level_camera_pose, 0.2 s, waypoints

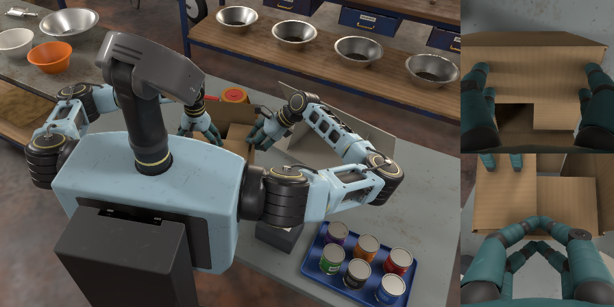R 63 865 856, -61 79 11, 17 0 98, 0, tips 19 -3 130, 19 7 132, -19 5 131, -19 -6 131. L -109 856 841, 0 100 0, -98 0 18, 112, tips 19 66 131, 19 -66 131, -19 -67 131, -19 66 131. Base. Camera 1839, -1 73 68, 100 1 0
R516716464439579511517500598000t500500500i500500500m500500500r500500500 L473714460500600500402500518112t500500500i500500500m500500500r500500500 B500500500

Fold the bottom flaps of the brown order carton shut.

R519702467439579511518500598000t499515492i500473483m500476485r500524485 L473715460500600500402500518112
